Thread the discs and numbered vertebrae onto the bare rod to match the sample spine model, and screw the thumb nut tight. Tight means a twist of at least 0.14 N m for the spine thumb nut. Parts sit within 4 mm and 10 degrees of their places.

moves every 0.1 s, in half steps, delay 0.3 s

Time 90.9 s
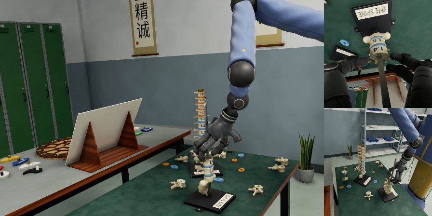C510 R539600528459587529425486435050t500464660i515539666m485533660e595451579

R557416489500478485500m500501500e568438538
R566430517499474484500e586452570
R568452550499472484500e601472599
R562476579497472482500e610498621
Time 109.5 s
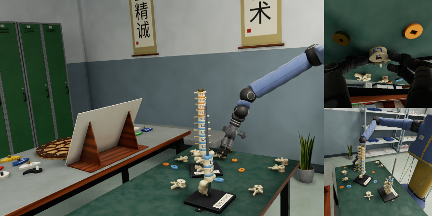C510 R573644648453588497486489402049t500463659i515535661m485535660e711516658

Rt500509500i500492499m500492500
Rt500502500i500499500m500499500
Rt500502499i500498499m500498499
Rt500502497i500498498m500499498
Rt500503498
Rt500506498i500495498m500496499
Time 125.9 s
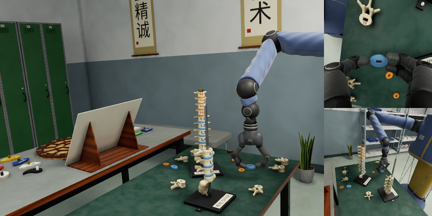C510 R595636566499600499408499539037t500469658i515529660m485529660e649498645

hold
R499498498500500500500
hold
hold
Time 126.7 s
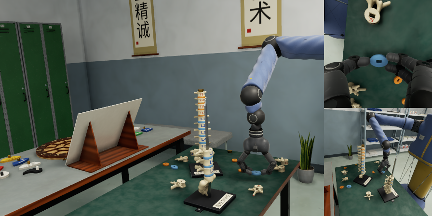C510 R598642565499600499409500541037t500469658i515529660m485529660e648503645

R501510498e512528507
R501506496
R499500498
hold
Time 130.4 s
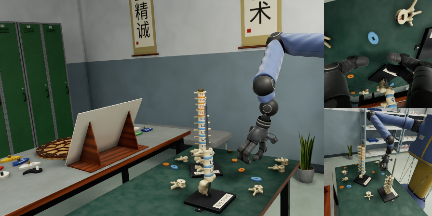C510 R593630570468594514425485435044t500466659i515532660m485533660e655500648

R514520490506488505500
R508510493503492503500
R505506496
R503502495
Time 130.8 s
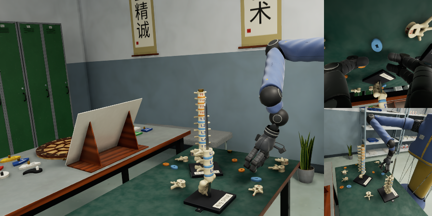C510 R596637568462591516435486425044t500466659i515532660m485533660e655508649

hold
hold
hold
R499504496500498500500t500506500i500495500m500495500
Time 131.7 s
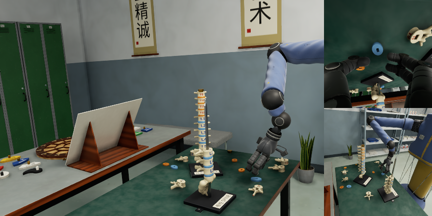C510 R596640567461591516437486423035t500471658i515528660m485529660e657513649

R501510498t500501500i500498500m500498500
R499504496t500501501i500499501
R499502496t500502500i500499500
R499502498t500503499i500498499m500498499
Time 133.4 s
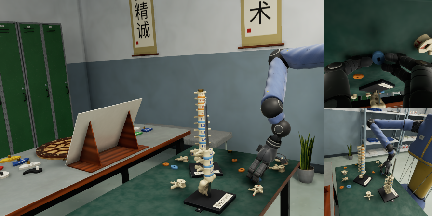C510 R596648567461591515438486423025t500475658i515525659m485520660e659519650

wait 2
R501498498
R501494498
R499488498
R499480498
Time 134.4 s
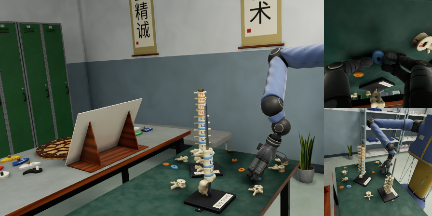C510 R596644567461591515439487422023t500476658i515524660m485519659e658516650

R452414487496478495500e518428503
R445404485494474494500e531424505
R447398485492470494500e539426505
R451394484490468495500e545430505
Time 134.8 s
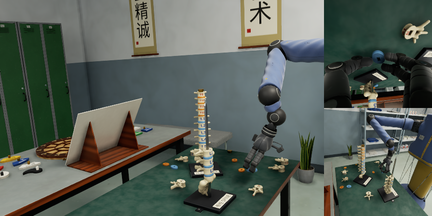C510 R589630565461592510448487416023t500476659i515524660m485519659e658503649

R455394482490466495500t500503499
R459392481489466497500m500499500
R463392480489466499500i500497499e547450502
R466390477492464500500t500503499e537448499
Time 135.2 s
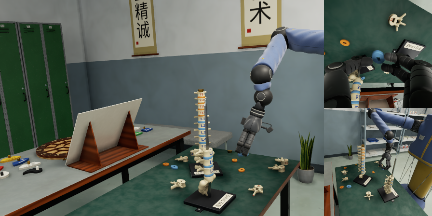C510 R579609562464593496467484407023t500476659i515524660m485519659e664488649

R467390475494464500500i500496499m500499500e528448496
R471390473494464502500e527452494
R474390470497464503500e520450490
R474390470499466504500e512448486
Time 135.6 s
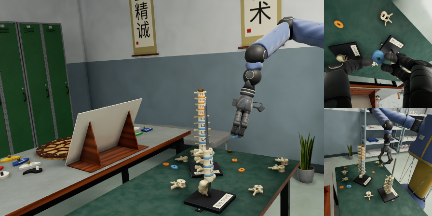C510 R572587558467593483491479403022t500477659i515524660m485518659e670476648

R474392464502466506500e503446482
R473394460504468507500e495446478
R468396456506468506500e484444474
R463402453506470506500e475444468
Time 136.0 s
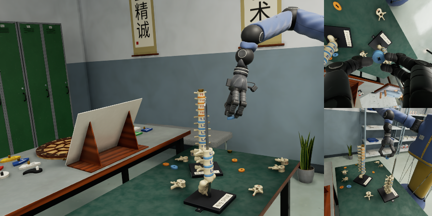C510 R567565552470592474516479404022t500477659i515524660m485517659e672464645

R454408447508470506500
R446418441508472506500i500495498
R430438436506472506500t500502499i500496498
R420460437506474506500e425470452
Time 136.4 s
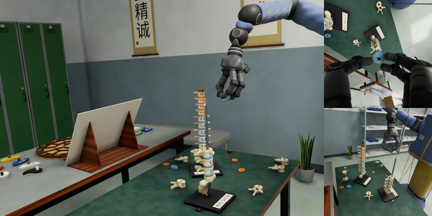C510 R559544542471592472538485409022t500477659i515524660m485517659e666450637

R425488446504480505500e428484457
R436506457502484506500
R458520473501488504500
R475522487501492504500
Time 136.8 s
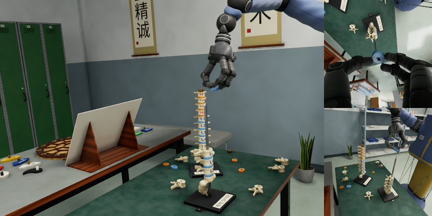C510 R544536530473592471555490417022t500476659i515524660m485517659e650443626

R489516493
R496508495
R501504496
hold
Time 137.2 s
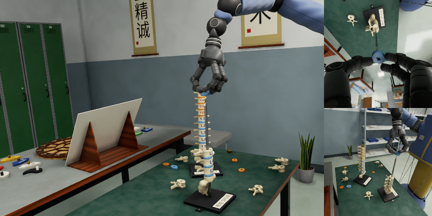C510 R538540527473592470560492421022t500476659i515524660m485517659e643445624

hold
hold
R499498496502506506500
R501500496503512510500
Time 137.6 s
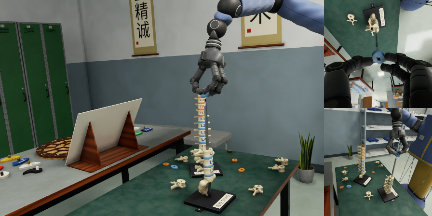C510 R538541526473591470560492421022t500476659i515524660m485517659e642446624

R501500496503510510500
R501500498502506508500
R499502498
R501504498
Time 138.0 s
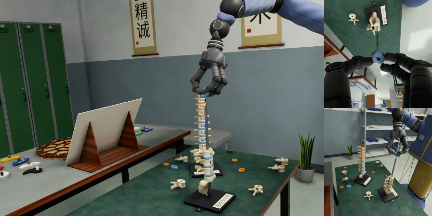C510 R537541526467590473556496417022t500476659i515524660m485517659e643446625

R501508496
R501508496
R501510496
R501510498
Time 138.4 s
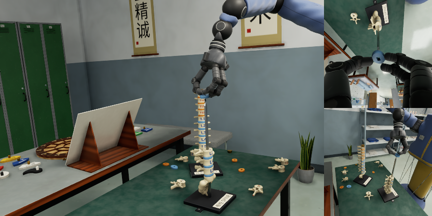C510 R537542526465590474555497417022t500476659i515524660m485517659e644446625

R501514498
R501518498
R499524496e493512504
R499528496
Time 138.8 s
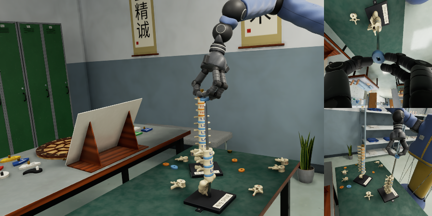C510 R537545526465590474555497417022t500476659i515524660m485517659e643448626

R501536496
R501546498
R501558496
R499570496e480542508
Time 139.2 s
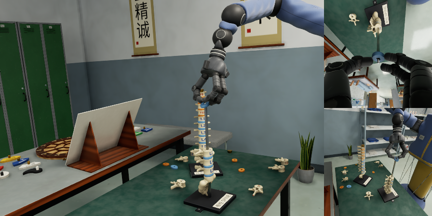C510 R537551526465590474555497417022t500476659i515524660m485517659e641451626

R499582496e478548509
R501592496500502500500e474558510
R501596498e474566512
R501594498e476564511
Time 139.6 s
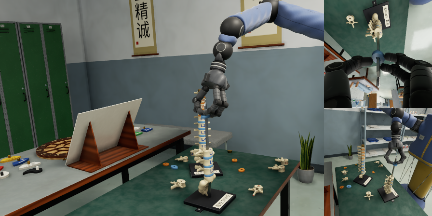C510 R537566526465590474555497417022t500476659i515524660m485517659e636459627

R501580498
R501562498
R501542498
R501528498
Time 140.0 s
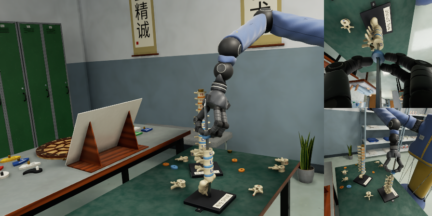C510 R537585526465590473555497416022t500476659i515524660m485517659e631471629

R501514498
R501508498
hold
hold
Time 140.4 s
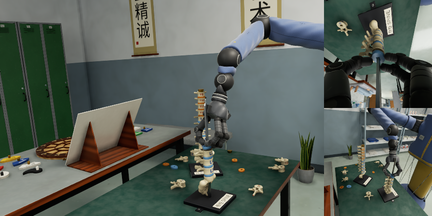C510 R537592526465590474555497416022t500476659i515524660m485517659e629476630

hold
Rt500501499i500498499
R499500496t500500499i500499500
Rt500498500i500502500m500502500
R501496498t500497500i500503500m500503500
R502490499t500496500i500505500m500505500
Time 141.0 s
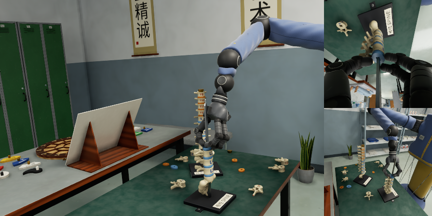C510 R537593526465590474555497416022t500476659i515524660m485517659e629477630

R504482501t500492500i500508500m500511500
R507472502t500490500i500509502m500514500
R510460505502498499500i500506500m500512501e520472504
R514444512503492497500t500496500e528456504
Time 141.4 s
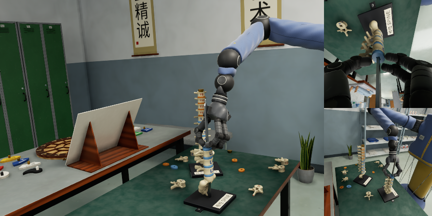C510 R537592526465590474555497416029t500472659i515528660m485521659e630476630

R519430519505486496500e539448505
R518416530505482494500e547442504
R512406540506478492500
R506400546508474491500
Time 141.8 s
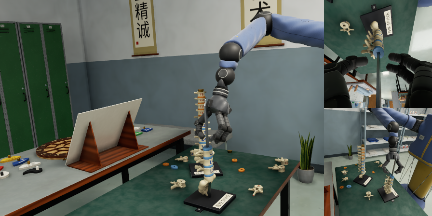C510 R540583529466590474557497418048t500464658i515534660m485534660e635467631

R501400546510472493500
R494400548513474496500e531430480
R489400545515474500500e529424472
R485400540517476501500
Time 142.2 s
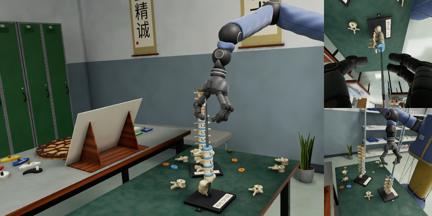C510 R543564538475593473570499429048t500464659i515535660m485534660e645454630

R482402537518478503500
R482414529516482504500
R484432524511488503500
R488452514506492500500e504470480
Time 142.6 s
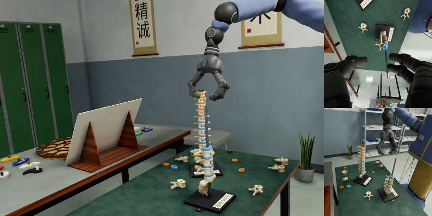C510 R540544548479595479582506443048t500464659i515535660m485534660e650439624

R492468509
R496484501
hold
hold
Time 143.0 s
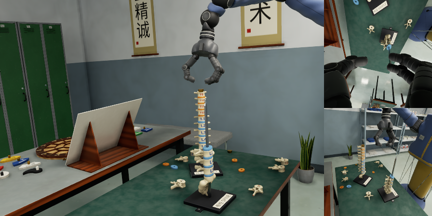C510 R537531553479596483586510451048t500464659i515535660m485534660e652432620

hold
R501496496
hold
R501496496
hold
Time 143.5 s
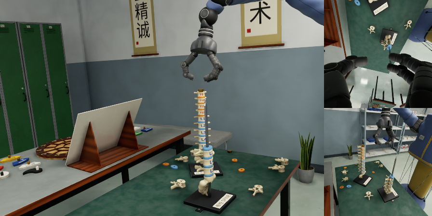C510 R537530553479596483586510451048t500464659i515535660m485534660e652431619

hold
R501494496
R501486496e498490501
R501472496e498476501
R499460496e499464502
R501450496e501460502
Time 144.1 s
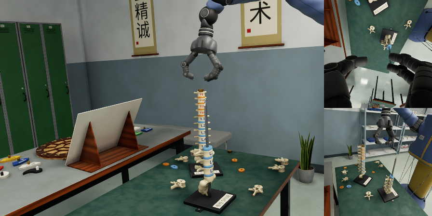C510 R537529553479596483586510451048t500464659i515535660m485534660e652430619

R501446496e501458502
R501448498e501458502
R499452498e499460502
R499454496e499460502
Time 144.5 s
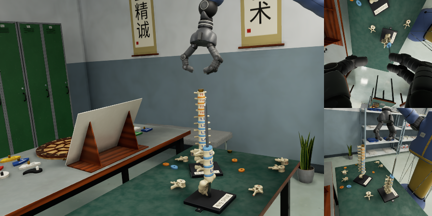C510 R537519553479596483586510451048t500464659i515535660m485534660e653421619

R501456496e499460502
R501452496e499460502
R501454496e499460502
R501454496e499460502
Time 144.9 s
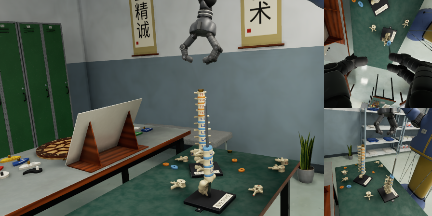C510 R537510553479596483586510451048t500464659i515535660m485534660e653412619

R501454496e499460502
R501454498e499462504
R501456498e499462504
R501460496e497462505
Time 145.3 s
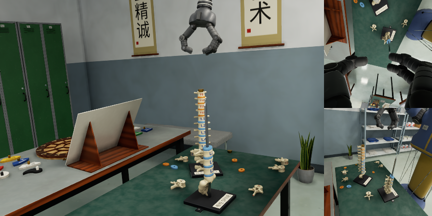C510 R537500553479596483586510451048t500464659i515535660m485534660e653403619

R499470496e495468504
R499482496e497482503
Re499498504
hold
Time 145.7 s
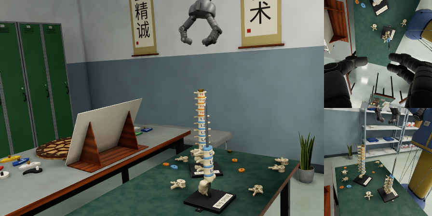C510 R537493553479596483586510451048t500464659i515535660m485534660e652394619

hold
hold
hold
B501497503
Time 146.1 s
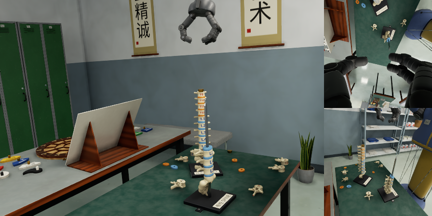C510 R537492553479596483586510451048t500464659i515535660m485534660e652393619

B505489510
B509478520
B514468529
B518460537
B521455542
